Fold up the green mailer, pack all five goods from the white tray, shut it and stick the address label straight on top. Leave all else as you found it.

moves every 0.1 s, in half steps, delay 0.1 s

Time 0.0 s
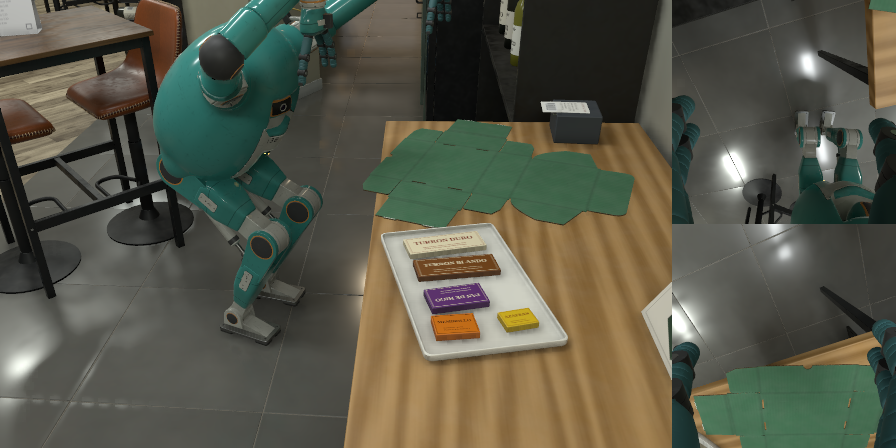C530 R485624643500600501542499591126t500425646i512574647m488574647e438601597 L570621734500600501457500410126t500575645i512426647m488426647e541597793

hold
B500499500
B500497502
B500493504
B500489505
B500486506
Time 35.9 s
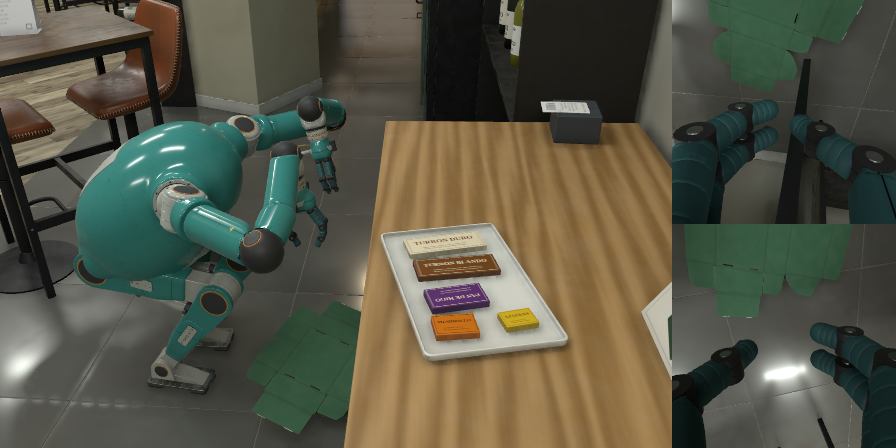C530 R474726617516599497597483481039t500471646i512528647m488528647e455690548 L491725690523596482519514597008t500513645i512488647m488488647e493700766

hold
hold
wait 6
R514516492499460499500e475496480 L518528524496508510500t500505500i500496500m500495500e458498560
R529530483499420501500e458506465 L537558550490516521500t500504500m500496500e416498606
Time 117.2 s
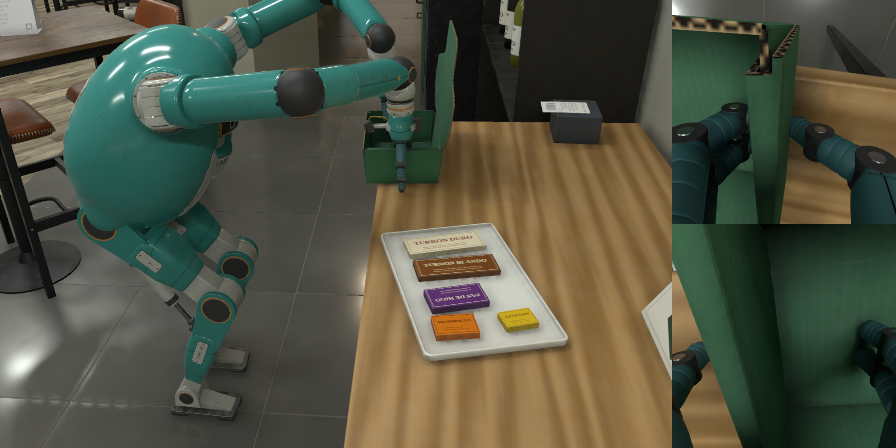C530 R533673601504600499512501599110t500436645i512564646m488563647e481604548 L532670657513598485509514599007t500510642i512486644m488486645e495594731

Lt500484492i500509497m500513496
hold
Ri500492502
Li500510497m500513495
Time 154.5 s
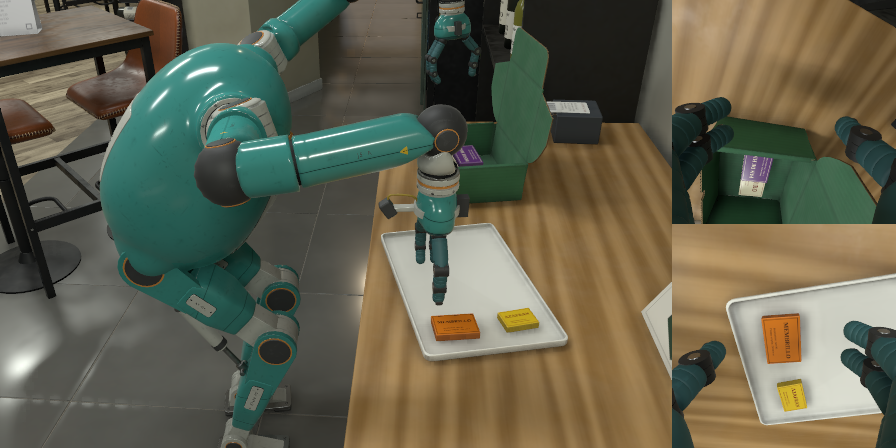C530 R532649464500600501495499600089t500446646i512552647m488552647e458603462 L570634658507600494597494522079t500548646i512453647m488453647e508587707

R501500501
R504504501t500505500i500496500m500496500
R521534502m500495500
R541566502t500509500i500492500m500492500
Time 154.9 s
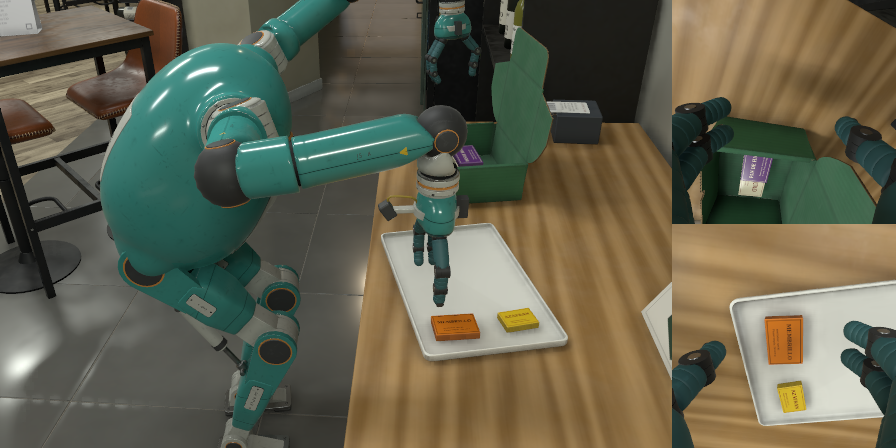C530 R532650464500600500494500600088t500447646i512552647m488552647e459603462 L570634658507600494597494522079t500548646i512453647m488453647e508587707

R551582501t500510500i500489500m500490500
R548580501i500495500m500495500
R528570500499500499500i500495500m500495500
R508558500t500496500
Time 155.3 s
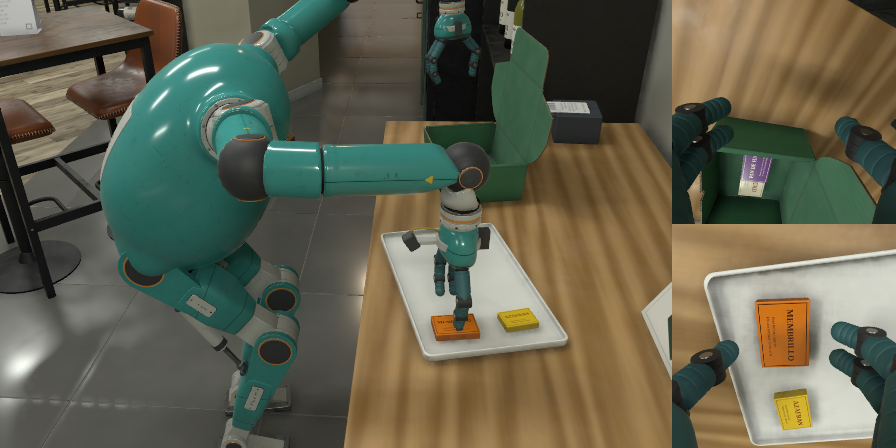C530 R542665464499600500494500600067t500458646i512542647m488542647e468602464 L570634658507600494597494522079t500548646i512453647m488453647e508587707

R500534500t500506499i500489499m500489499
Rt500503500i500498500m500498500
Rt500511499i500494500m500494500
Rt500503500
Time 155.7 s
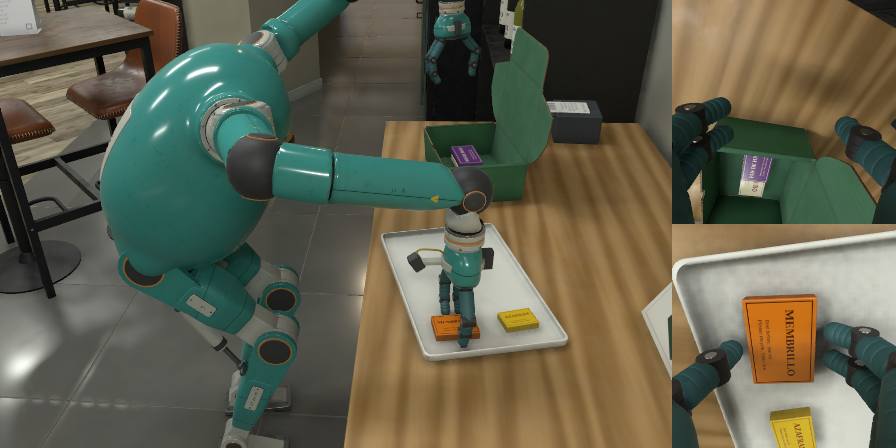C530 R543673464500600500494500600058t500461645i512537646m488537646e469602464 L570634658507600494597494522079t500548646i512453647m488453647e508587707

Rt500510500i500489500m500488500
Rt500503500i500497500m500497500
Rt500511498i500491499m500492499
Rt500519495i500486497m500486497
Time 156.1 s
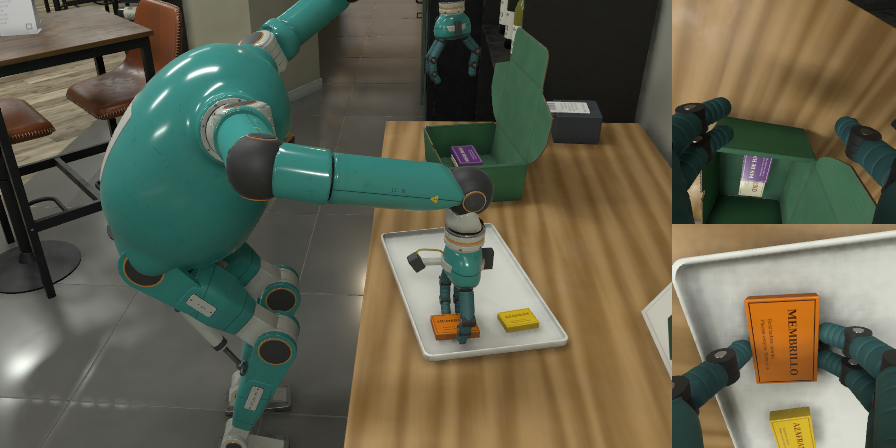C530 R543673464500600501494499600047t500468645i512533646m488532646e469602464 L570634658507600494597494522079t500548646i512453647m488453647e508587707

Rt500523493i500481496m500482496
Rm500481496
R500500497t500522492i500479495m500479495
R500492497
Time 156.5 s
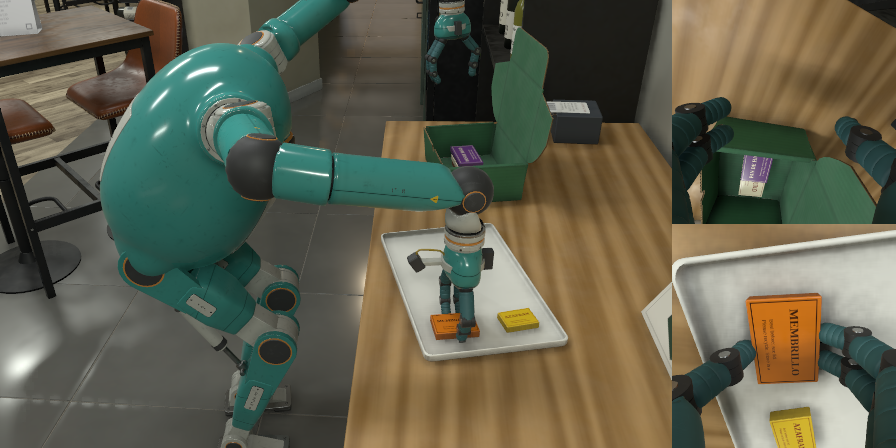C530 R543673464500600501494499600044t500471645i512532646m488532646e469602464 L570634658507600494597494522079t500548646i512453647m488453647e508587707

R499462499
R499434501t500523492m500481495
R499448501
R500482500
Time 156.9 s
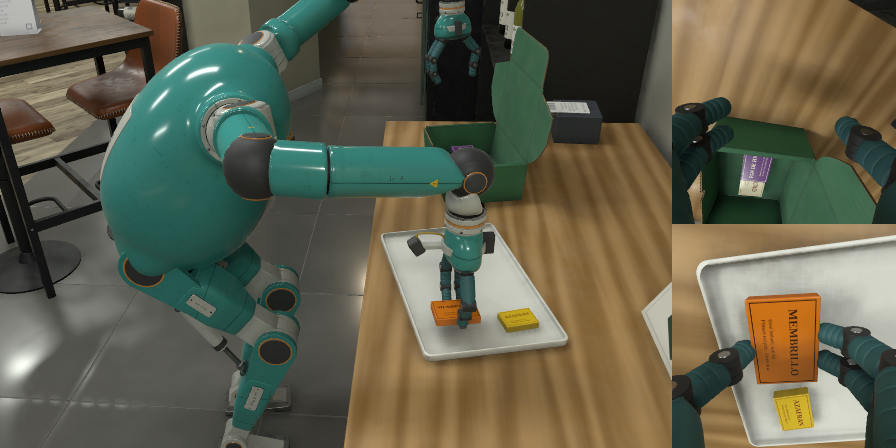C530 R543664464501600500494500600044t500470645i512531646m488531646e468602464 L570634658507600494597494522079t500548646i512453647m488453647e508587707

hold
hold
R518462538500522500500
R534428578500546500500
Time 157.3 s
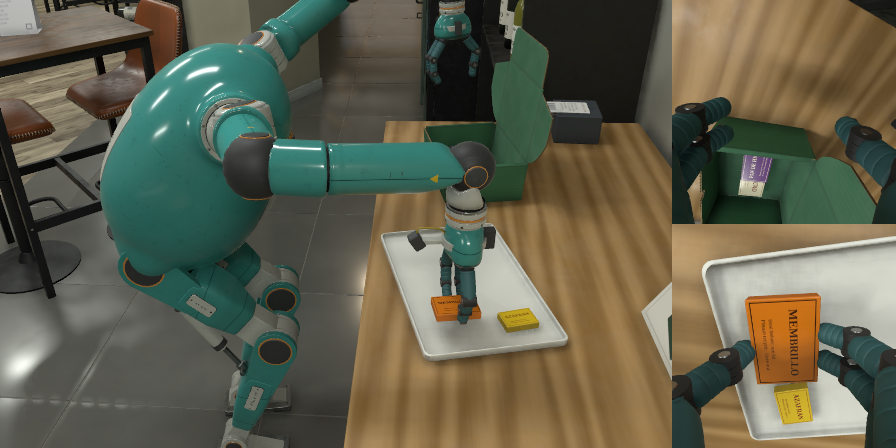C530 R543663464500600500496500600044t500470645i512531646m488531646e468601464 L570634658507600494597494522079t500548646i512453647m488453647e508587707

R544432605499558499500
R548458612499562499500e562478524
R550480618500566500500e569474531
R552488622501570499500e576474538
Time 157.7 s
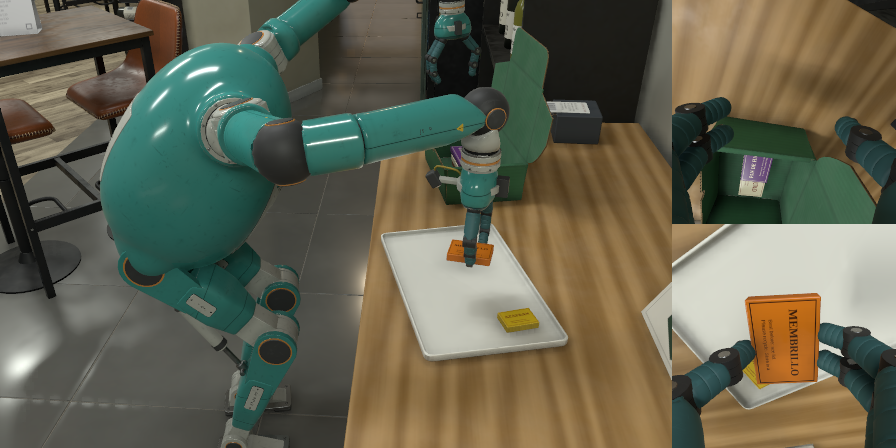C530 R552650487500600499538500592043t500470645i512531646m488531646e479598467 L570634658507600494597494522079t500548646i512453647m488453647e508587707

R550494624500572500500e581478547
R552496625499572499500e580478554
R553494624500570497500e580478562
R552492625500570497500e577476571
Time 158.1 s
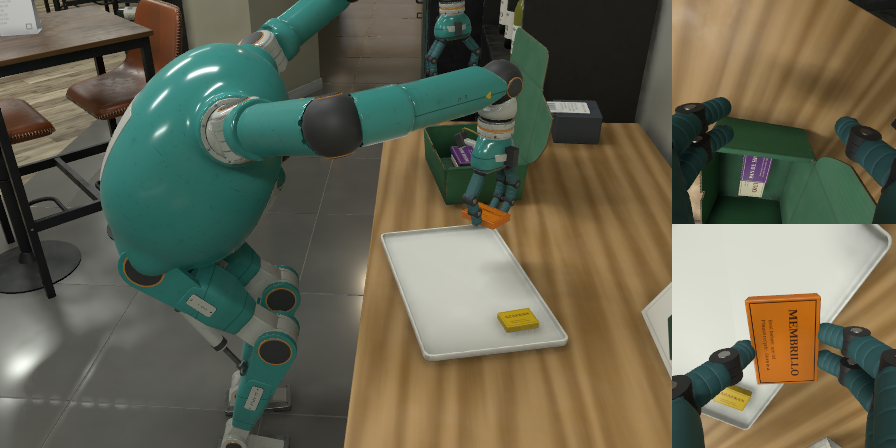C530 R563649514500600499579501561043t500470645i512531646m488531646e496593477 L570634658507600494597494522079t500548646i512453647m488453647e508587707

R550494624500572497500e575480578
R548494624500568497500e571484585
R533496626501548499500e559486584
R516496632501528499500e550486583
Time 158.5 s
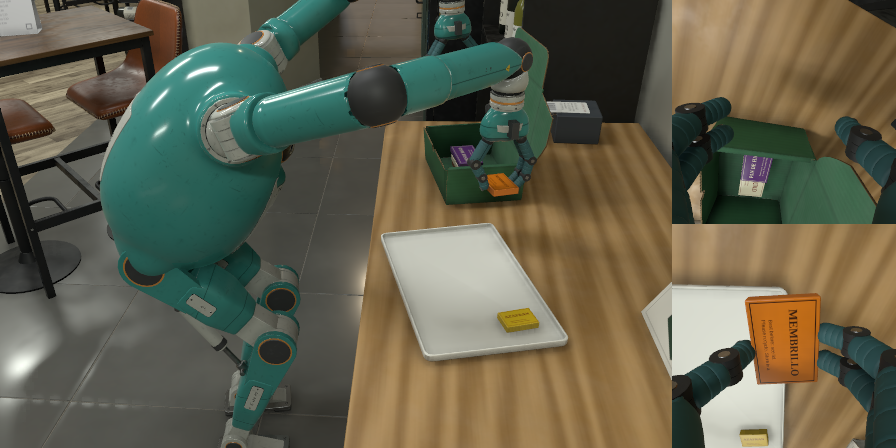C530 R574648541499600499599501515043t500470645i512531646m488531646e513588494 L570634658507600494597494522079t500548646i512453647m488453647e508587707

R504496633e541490580
R496498634500504497500e537492584
R494508631e533496588
R494520626501500499500e530502588
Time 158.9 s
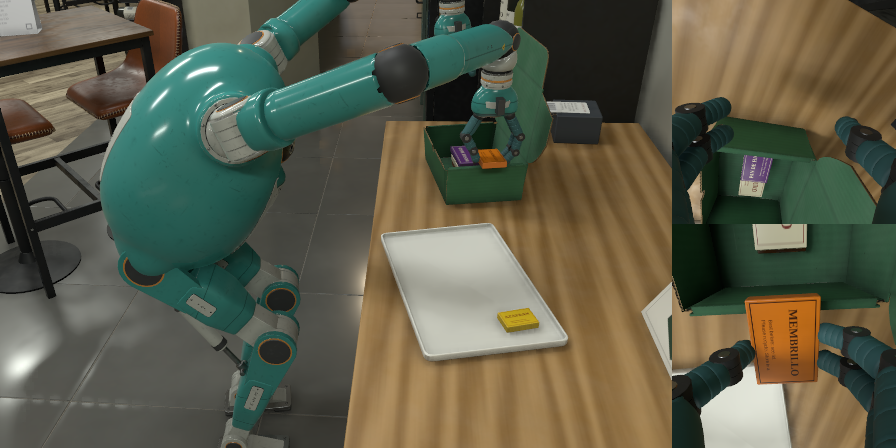C530 R574648570500600499600500507043t500470645i512531646m488531646e523586513 L570634658507600494597494522079t500548646i512453647m488453647e508587707

R493554599e529522570
R496582568e525536546
R500584531e518534524
R501564510
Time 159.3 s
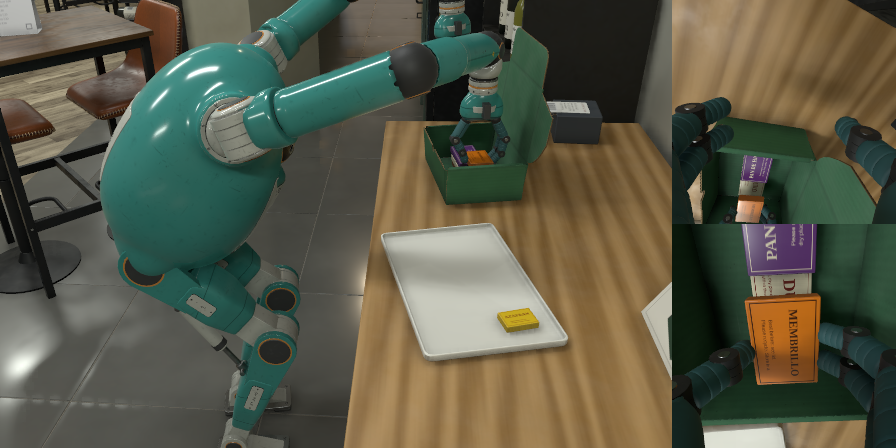C530 R573661589499600499600501507043t500470645i512531646m488531646e529590529 L570634658507600494597494522079t500548646i512453647m488453647e508587707

R500536500
hold
R499500499
hold
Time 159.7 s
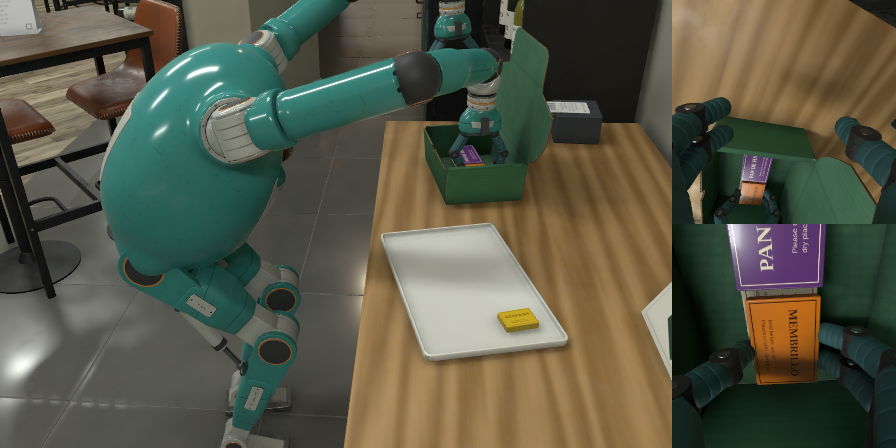C530 R573667589500600500600500507043t500470645i512531646m488531646e531594530 L570634658507600494597494522079t500548646i512453647m488453647e508587707

Rt500518495i500485497m500485497
Rt500506498i500495499m500495499
Rt500499500i500501500m500501500
R500498500t500498500i500502500m500502500
Rt500498500i500503500m500503500
hold
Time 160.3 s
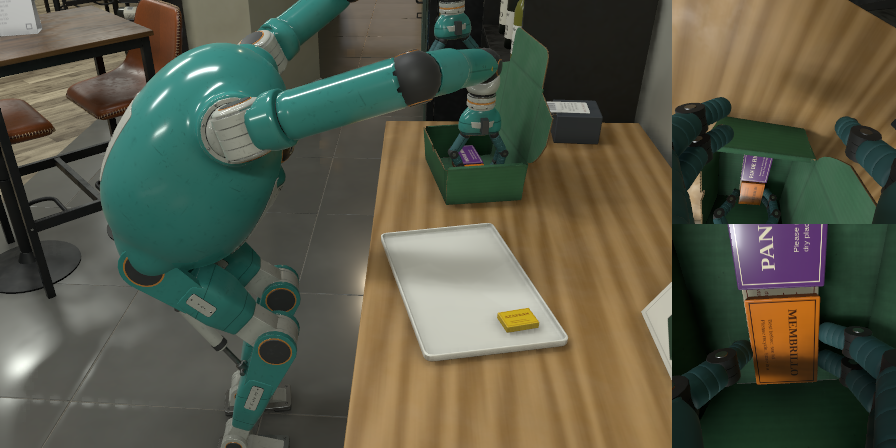C530 R573667589500600500600500507048t500468645i512533646m488533646e530594530 L570634658507600494597494522079t500548646i512453647m488453647e508587707

R500496500t500496500i500504500m500504500
R500474500t500493500i500505500m500505500
R500446494t500493500i500505500
R500420469
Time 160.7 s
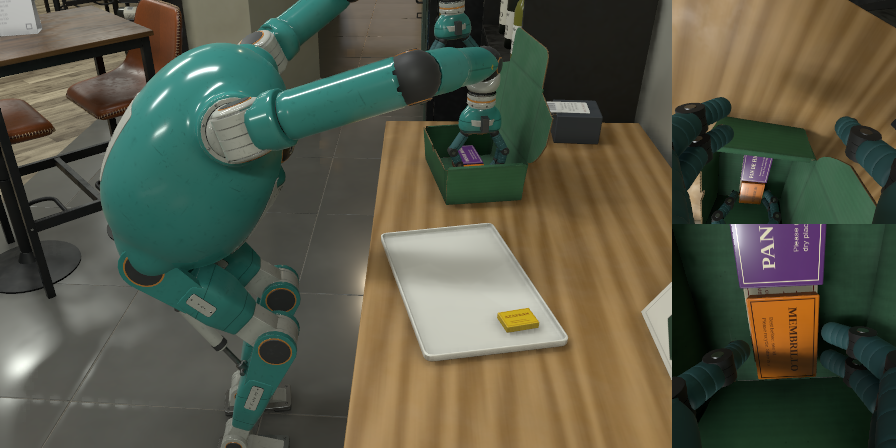C530 R573665589500600500600500507055t500464645i512537646m488537646e530593530 L570634658507600494597494522079t500548646i512453647m488453647e508587707

R502412436t500496500i500503500m500503500
R506436402t500496500i500503500m500504500e467470429
R508470378t500496500i500504500m500504500e466486416
R506488366t500495500i500505500m500505500e463498410
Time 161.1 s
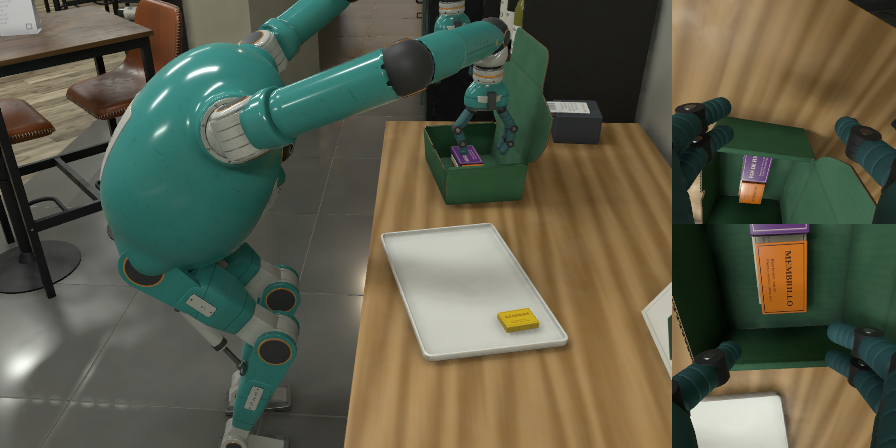C530 R573649577501600500600499507065t500458645i512541646m488540646e525586520 L570634658507600494597494522079t500548646i512453647m488453647e508587707

R505496361500496503500e460510410
R498500363499480501500t500497500i500504500m500504500e457512416
R491502364499458501500i500502500e452514419
R482502367499438501500e448520420
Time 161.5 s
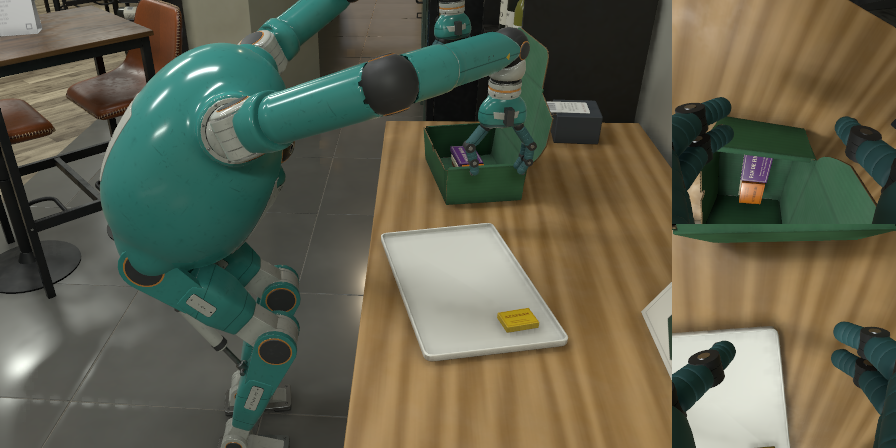C530 R574647547500600500599500513074t500454645i512545646m488545646e516587500 L570634658507600494597494522079t500548646i512453647m488453647e508587707

R477504367500424503500t500499500i500501500e439520423
R474504367500418503500
R472504365499416501500
R472504365499416501500
